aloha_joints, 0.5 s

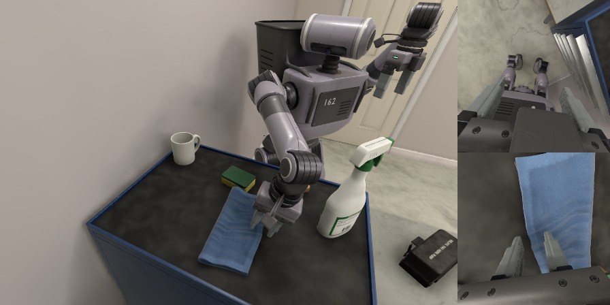R joints -53 140 14 51 -47 84 31, 479 -559 996, -18 -16 -97, -69 -69 24, 36. L joints 149 -1 -108 69 -30 98 -116, 340 -24 1224, 0 0 -100, 0 -100 0, 94. Torso joints 344. Camera 758 -800 1467, -73 36 -58, 42 91 3
[2.595, -0.018, -1.890, 1.207, -0.515, 1.710, -2.017, 1.00, -0.918, 2.443, 0.245, 0.888, -0.827, 1.471, 0.549, 0.38, 0.344]

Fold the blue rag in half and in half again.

[2.597, -0.016, -1.889, 1.209, -0.515, 1.710, -2.016, 1.00, -0.830, 2.437, 0.259, 0.917, -0.846, 1.518, 0.400, 0.38, 0.344]
